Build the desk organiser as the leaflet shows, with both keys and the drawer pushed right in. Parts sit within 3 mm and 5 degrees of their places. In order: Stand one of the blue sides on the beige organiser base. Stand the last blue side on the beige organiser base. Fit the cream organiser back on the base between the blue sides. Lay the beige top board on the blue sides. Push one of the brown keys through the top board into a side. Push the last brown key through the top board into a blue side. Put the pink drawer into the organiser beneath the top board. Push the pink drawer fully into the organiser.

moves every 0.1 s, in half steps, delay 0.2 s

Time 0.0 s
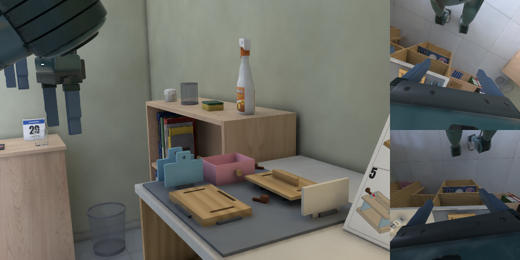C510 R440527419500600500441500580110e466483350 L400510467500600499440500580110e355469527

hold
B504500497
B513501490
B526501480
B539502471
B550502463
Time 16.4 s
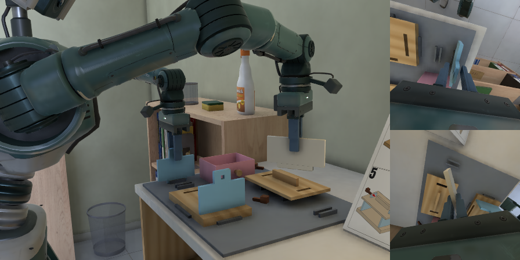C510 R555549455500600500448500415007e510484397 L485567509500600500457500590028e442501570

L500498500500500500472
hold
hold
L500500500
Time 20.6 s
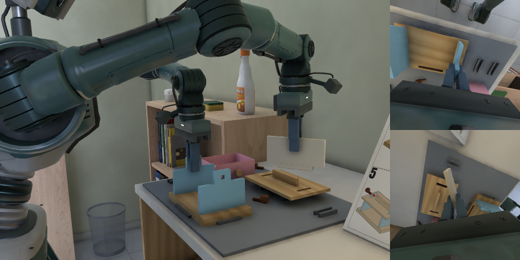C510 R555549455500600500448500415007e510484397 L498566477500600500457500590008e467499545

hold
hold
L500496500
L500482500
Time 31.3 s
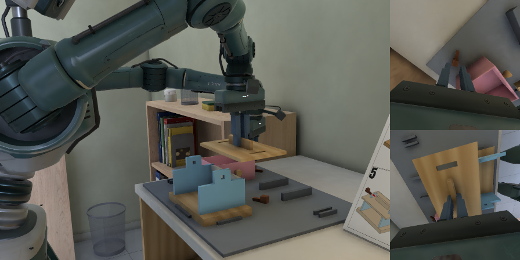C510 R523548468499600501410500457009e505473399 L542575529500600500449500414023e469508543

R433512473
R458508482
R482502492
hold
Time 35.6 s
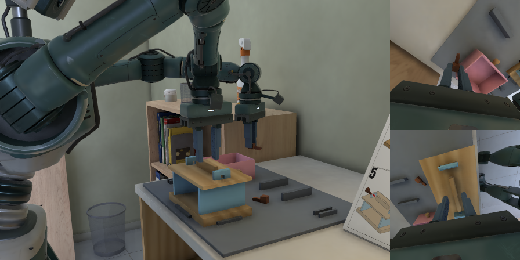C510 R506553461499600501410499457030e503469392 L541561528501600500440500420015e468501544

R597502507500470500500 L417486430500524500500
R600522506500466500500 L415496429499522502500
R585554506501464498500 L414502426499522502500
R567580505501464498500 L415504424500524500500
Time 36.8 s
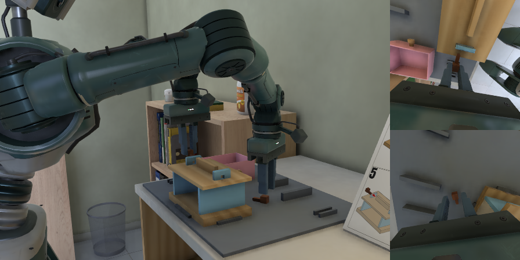C510 R540575463498600501443500418030e512492400 L494558488500600500410500456015e458490554

L500500500
hold
R500508500
R500520500500498500500
R501532503
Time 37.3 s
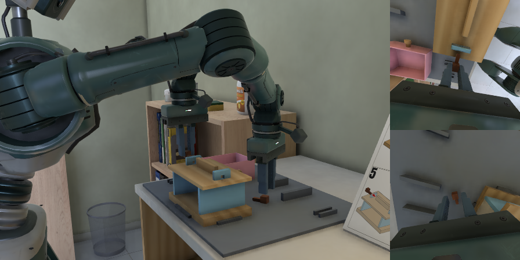C510 R540575463499600501443500418030e512492400 L493558487500600500410500456015e459490554

R501536503
R499528502
hold
hold
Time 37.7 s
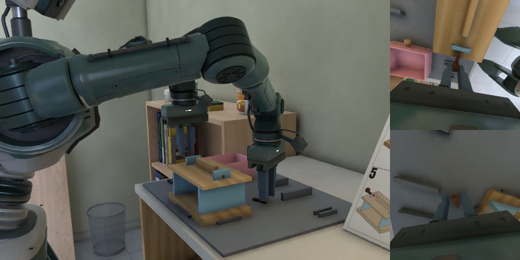C510 R540581463499600501443500418030e513495401 L493558487500600500410500456015e459490554

hold
R500500500500500500470
hold
hold
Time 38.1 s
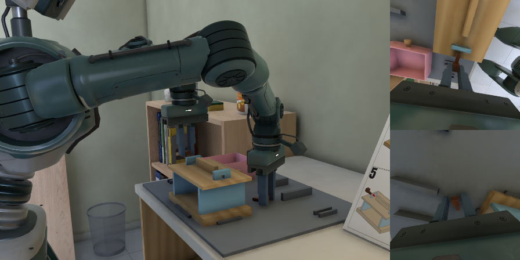C510 R540582463499600501443500418030e513496401 L493558487500600500410500456015e459490554

hold
hold
hold
R500490500
R500474500
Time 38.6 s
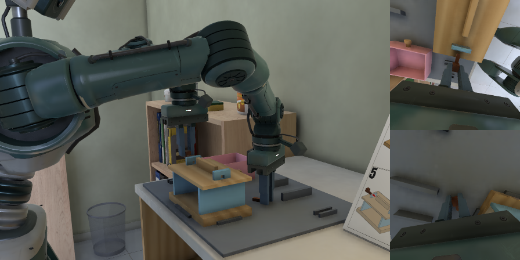C510 R540582463499600501443500418015e513496401 L493558487500600500410500456015e459490554

R500462500
R500460500
R500468500
hold
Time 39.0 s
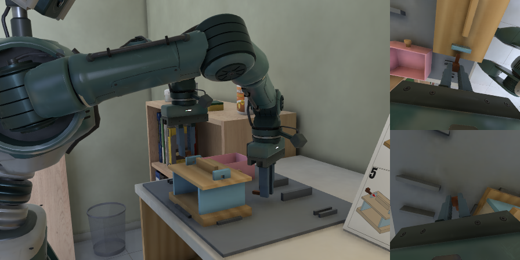C510 R540577463499600501443500418015e512493400 L493558487500600500410500456015e459490554

hold
hold
R496486494500504500500
R491470485500510500500
R481444472500518500500
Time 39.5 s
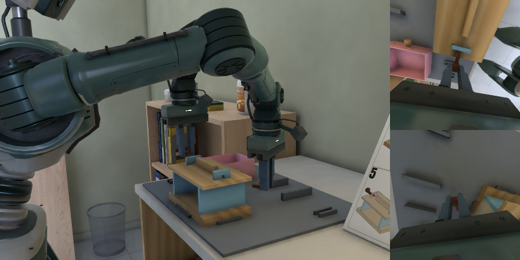C510 R540574463499600501443500417015e512491400 L493558487500600500410500456015e459490554

R471426461500526500500
R459422448499530502500
R451432436499532502500
R444456424497532501500
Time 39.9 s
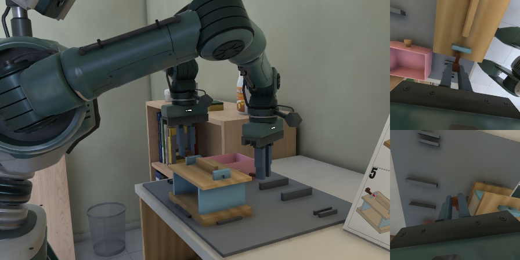C510 R536563458499600501434500425015e510484392 L494558487500600500410500456015e459490554

R439478419497532501500
R442502423499532502500e469480426
R451518436499530502500e477500436
R470528459499522502500e494522458
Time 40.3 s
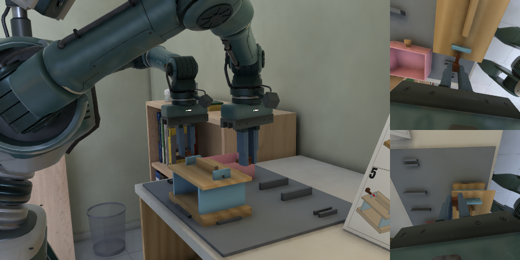C510 R525553443499600501419500442015e503475376 L493558487500600500410500456015e459490554

R488530482499512502500e504526480
R497520497500506500500
hold
hold
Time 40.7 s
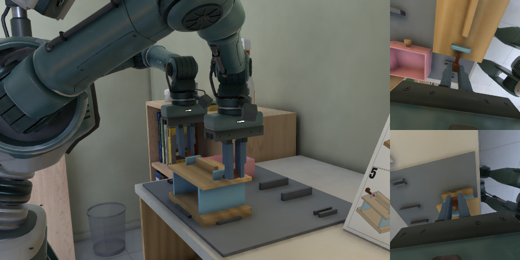C510 R518558434499600501410499456015e501477366 L493558487500600500410500456015e459490554

hold
R501504503 L501504498
R498508504501500503500 L500508496
R498510506 L501510494497500501500
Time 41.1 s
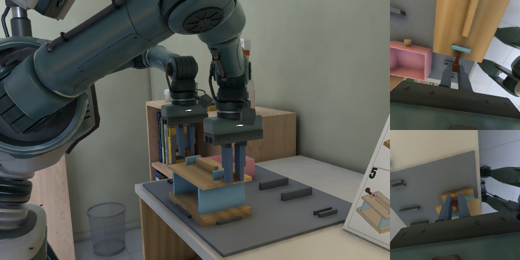C510 R518559434499600501410499457015e501477366 L493558487500600500410500456015e459490554

R497510507504500502500 L501508494
R496506509 L501506492
R493502510 L505502489
R492502514 L507500488
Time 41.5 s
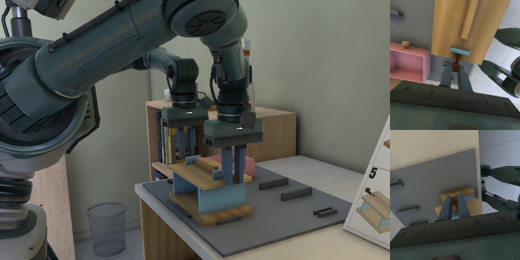C510 R517560435498600502410499457015e502478367 L494559486500600499410499456015e459491553

R491504516 L506500485
R493502517 L507500483
R492504518 L508500482
R491504520 L511500481
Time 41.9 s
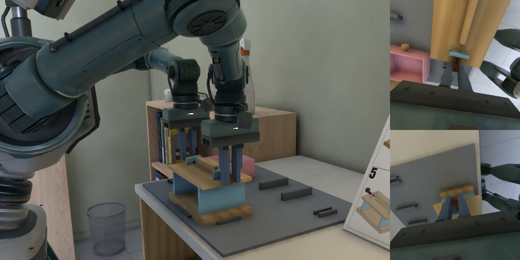C510 R516560437498600502410499457015e503478369 L494560484499600499410499456015e461492551

R489504519 L511500481
R489504519 L510500482
R491504520 L507500483
L506500487
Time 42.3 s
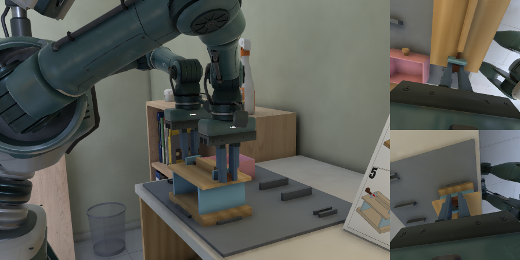C510 R515560440498600502410499457015e503477371 L496560481499600500410499456015e463492548

hold
hold
R498504504 L502500494
R501502498504500502511 L500500500496502498511
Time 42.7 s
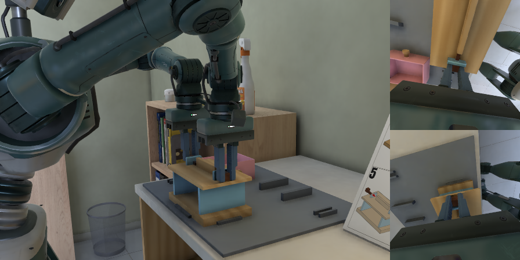C510 R514560441498600501410499457015e504477373 L496560480499600500410499456015e464492547

Le495496507
R501502498 L499500502
hold
R501498498 L499498502
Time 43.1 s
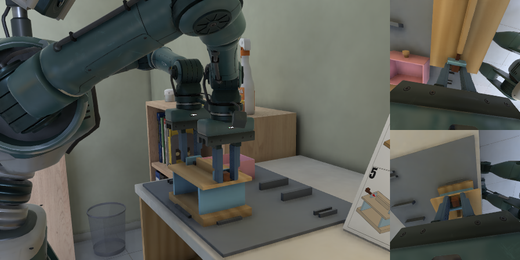C510 R514561441498600502410499457026e504477372 L496560480500600499410499457026e464491548

R502484496 L498486504
R503472493500498500524 L498472506500498500500
R506468487500488500500 L502470510500492500500
R510474482500478500500 L508476512500486500500
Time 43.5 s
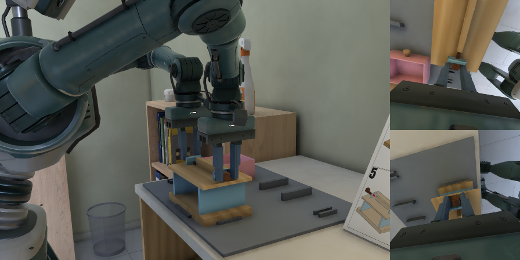C510 R515559441498600502410499457026e503477371 L496558481499600499410499457026e463491548

R511484479500470500500 L519486517500476500500
R512492477500466500500 L526494520500468500500
R513496475500462500500 L530498522500462500500
R513498475500462500500 L529500519500462500500
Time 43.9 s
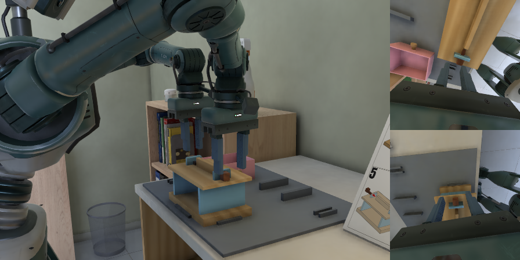C510 R516554438498600502416499445050e501477367 L498553483500600499415499448026e461488549

R510498476500462500500 L529500519500462500500
R510498476500462500500 L529500519500462500500
R512498477501462498500 L530500522500462500500e500492496
R512498477501462498500e492504483 L530502522502462501500
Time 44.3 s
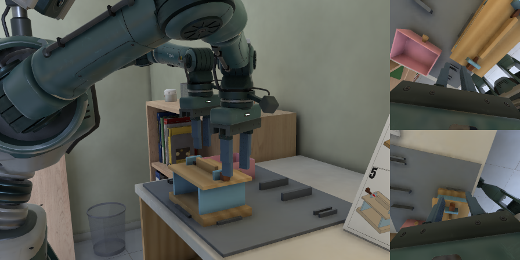C510 R519553432497600502437500422050e500479362 L505553488500600499435499424026e461488550

R510498476498462499500 L529500519502462501500
R510498476498462499500 L529500519500462500500
R512500477500462500500 L529504519500462500500
R512498477500462500500 L529508519500462500500
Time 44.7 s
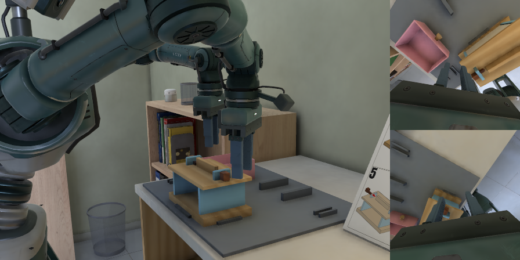C510 R521553427497600501461500408050e499481358 L511553492500600499458499409026e462487549

R512498477501462498500 L525510517500462500500
R510498476501462498500 L523514517501462498500
R510498476500462500500 L523518517502462501500
R512498477500462500500 L524522515502462501500
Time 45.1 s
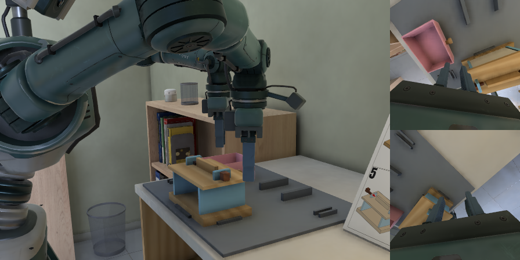C510 R524553422498600501488501401050e497483354 L517555496500600499485499401026e462488548

R512498477500462500500 L522524514500462500500
R512498477501462498500 L522524514500462500500
R510498476501462498500 L522524516500462500500
R510500476500462500500e490502487 L522524516500462500500
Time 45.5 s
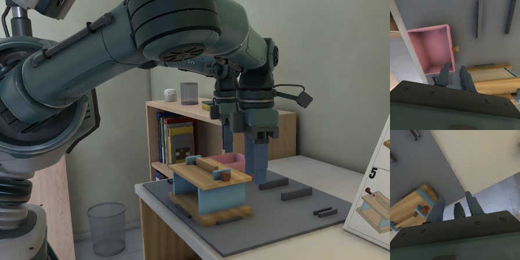C510 R526552417498600501516501401050e496485351 L522559499500600500513500401026e464490547

R511500479500464500500 L520522513500464500500
R510498482500470500500 L517520512500470500500
R506498487500482500500 L508512506500484500500
hold
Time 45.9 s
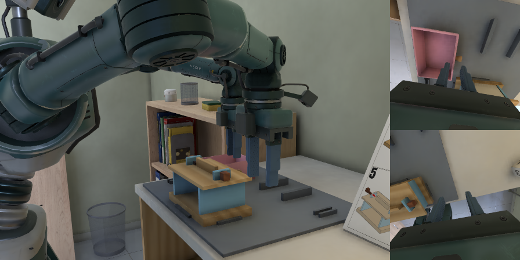C510 R528552413498600501539501408050e494487348 L526564502499600500536500407026e466493545

L500500500501500498500
hold
hold
L503512503
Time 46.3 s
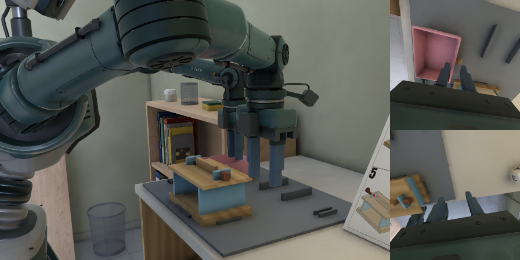C510 R529552411498600501546502411050e493487347 L527565503500600500543500410026e466494545

L504526506
L502536505500498500500
L501534503
L500522500
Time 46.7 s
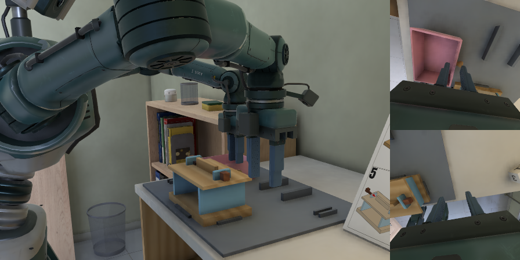C510 R529552411498600501546501411050e493487347 L527568504500600500543500410026e466496545

hold
hold
L500500500500500500474
hold
hold
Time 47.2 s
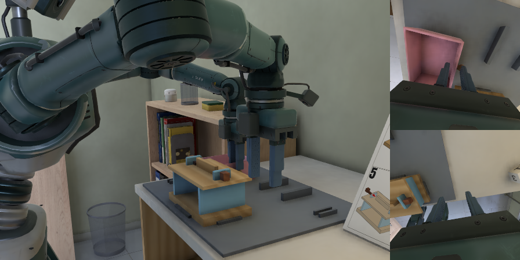C510 R529552411498600501546501411050e493487347 L527573504500600500544500410026e467498545

hold
hold
hold
L498498499
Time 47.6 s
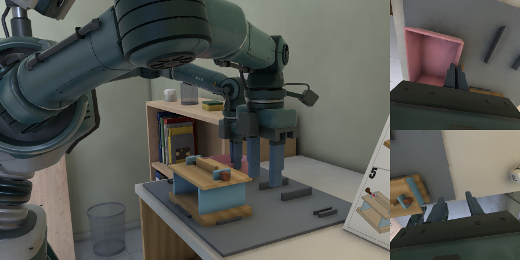C510 R529552411498600501546501411050e493487347 L527573504500600500544500410003e467498545

L498484499
L500466500
L500458500
L500460500
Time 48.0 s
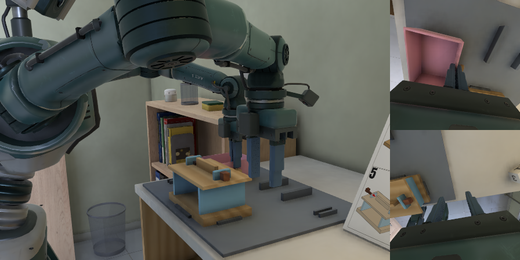C510 R529552411498600501546501411050e493487347 L527571504500600500544500410003e467497545

L500474500
hold
hold
hold
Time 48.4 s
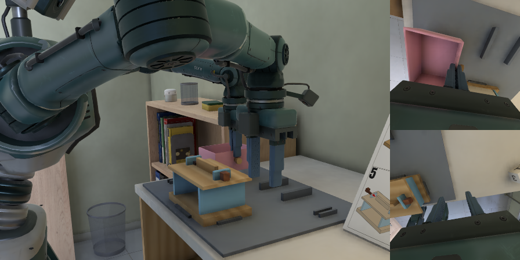C510 R529552411498600501546501411050e493487347 L527564504500600500544499410003e466494546

L491490492502508501500
L482474481502518501500
L471456470500528500500
L464446463500534500500
L459442458500538500500e487462501
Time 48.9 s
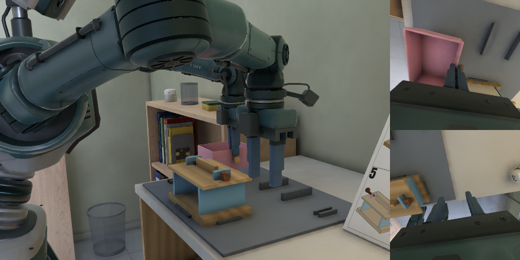C510 R529552411498600501546501411050e493487347 L525562502500600500538500408003e465492545

L458442456500540500500e489462495
L460442457500538500500
L459444458499538502500
L458448456500538500500
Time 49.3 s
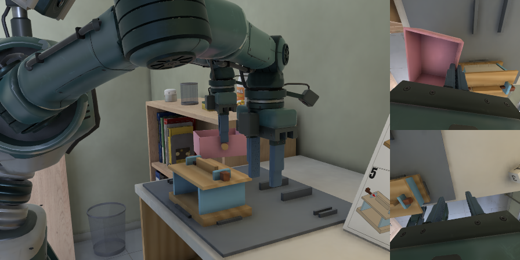C510 R529552411498600501546501411050e493487347 L517550494501600500513500401003e463485546

L454454454500540500500
L453462452502540501500
L450472448502538501500
L447484445500538500500
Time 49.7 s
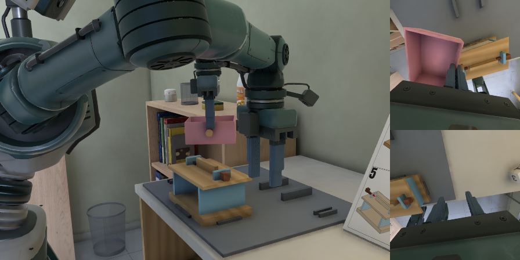C510 R529552411498600501546501411050e493487347 L510540486501600500488500401003e462480544

L446492444500538500500
L444496443500538500500
L443498441500538500500
L443500441499538502500
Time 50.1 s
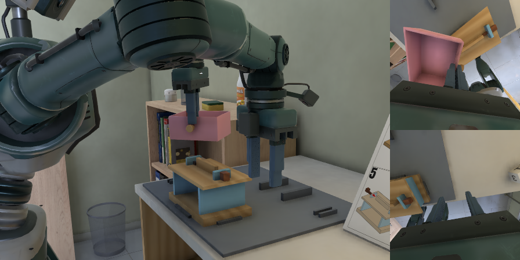C510 R529552411498600501546501411050e493487347 L499535475501600500461500408003e463477540

L443500441500538500500
L445500440500540500500e514488458
L445500440500540500500
L443506441500538500500
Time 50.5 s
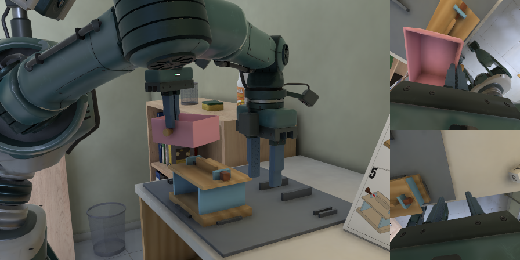C510 R529552411498600501546501411050e493487347 L487535462500600500437500423003e466476534

L444516443500536500500
L451546451500532500500
L465576461500524500500
L481598479500514500500
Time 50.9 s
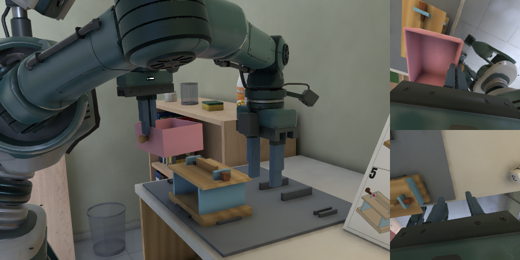C510 R529552411498600501546501411050e493487347 L473537448501600500416501446003e469474523

L494598493
L500578500
L500552500
L500524500
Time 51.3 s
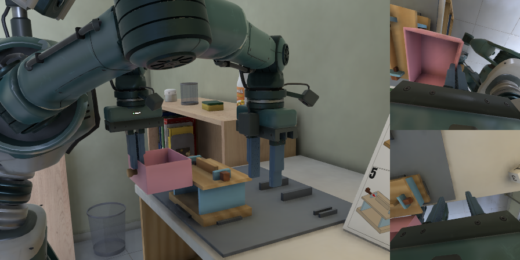C510 R529552411498600501546501411050e493487347 L469553443501600500410501457003e474482516

L500508500
hold
hold
L500510500
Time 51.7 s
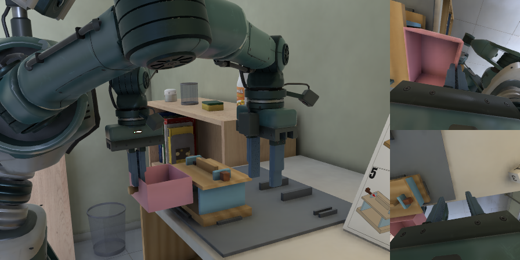C510 R529552411498600501546501411050e493487347 L468562443501600500410501457003e475486515

L498520499
L498524499501500503500
L500520500
L509514504
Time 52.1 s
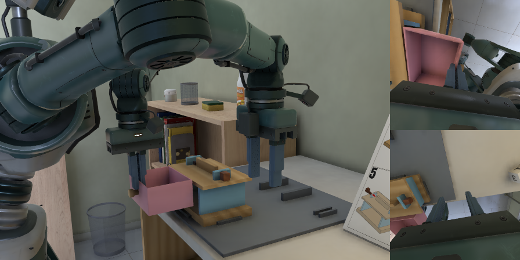C510 R529552411498600501546501411050e493487347 L468564443501600500410501457003e476487515

L516506509
L523502512
L527500514
L534500517
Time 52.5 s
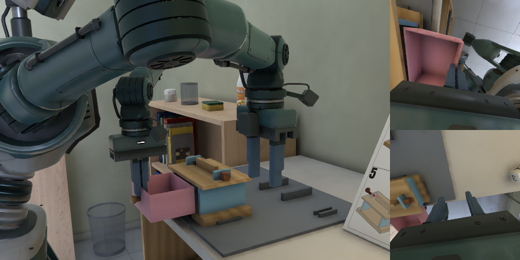C510 R529552411498600501546501411050e493487347 L469568443500600500410500457003e476489515

L541500520
L544500523
L544500523
L538502518
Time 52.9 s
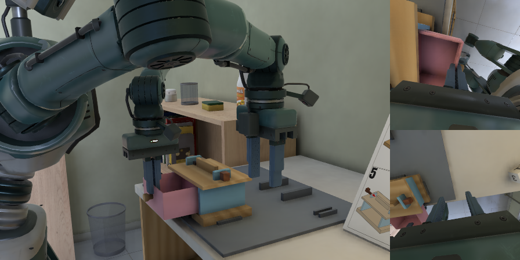C510 R529552411498600501546501411050e493487347 L477568447499600500410500457003e476490519

L531502513
L518502508
hold
hold
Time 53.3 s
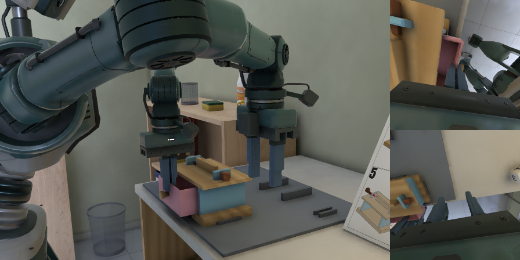C510 R529552411498600501546501411050e493487347 L485568451500600500410500457003e475491523

hold
L500502500500500500512
hold
hold
hold
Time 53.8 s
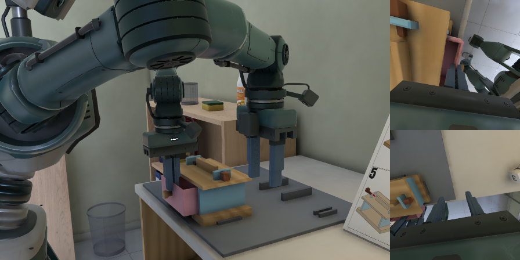C510 R529552411498600501546501411050e493487347 L486568451500600500410500457004e475491523

L498492499
L498478499
L496468498
L494468498e494476499
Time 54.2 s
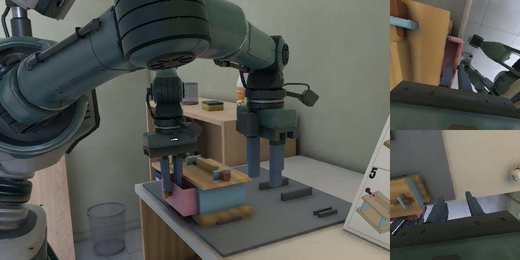C510 R529552411498600501546501411050e493487347 L486568451500600500410500457015e475491523

L482478492
L466486483
L455500478
L455512478
